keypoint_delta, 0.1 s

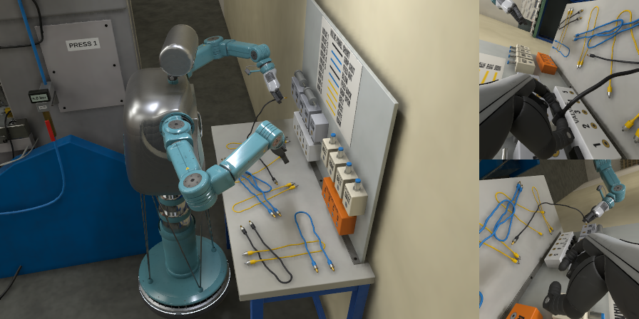R 139 979 1282, 49 87 7, -14 0 99, 12, tips 17 28 106, 18 66 108, 6 44 74. L 154 1017 1736, 44 90 6, -14 0 99, 3, tips 18 -34 107, 20 -57 108, 6 -46 62. Base. Camera 1245, -1 61 79, 100 2 0

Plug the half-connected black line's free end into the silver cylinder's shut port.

R500500500499501504501501495t500500500i500499501m500500500 L498516521500500496498500504t501493497i501508495m500500500 B500500500
